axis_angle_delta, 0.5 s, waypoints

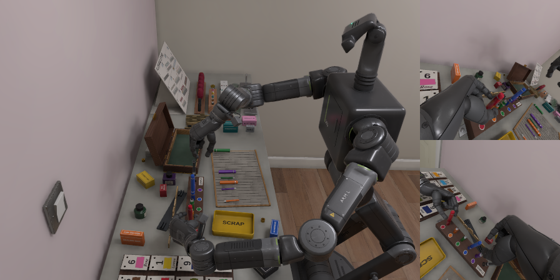R 526 86 249, 0 1 -100, 96 27 0, 11, tips 15 28 124, 15 65 126, 7 44 74, -10 41 66, -21 40 59. L 560 244 116, -25 -91 -34, -97 25 3, 12, tips 15 -28 125, 15 -65 126, 7 -44 67, -10 -41 60, -21 -40 56. Base. Camera 493 1087 980, 0 -83 -56, -100 -2 2

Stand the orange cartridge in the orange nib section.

right position: 0.0 0.0 0.0; gripper: 1.2; thumb: 0.0 0.0 0.0; index: 0.1 0.0 0.0; middle: 0.0 0.0 -0.1; ring: 0.0 0.0 -0.1; little: 0.0 0.0 0.0
left position: 0.1 0.4 0.7; gripper: 1.2; thumb: 0.0 0.0 0.0; index: -0.1 0.1 0.0; middle: 0.0 0.0 0.6; ring: 0.0 0.0 0.6; little: 0.0 0.0 0.3
base: 0.0 0.0 0.0
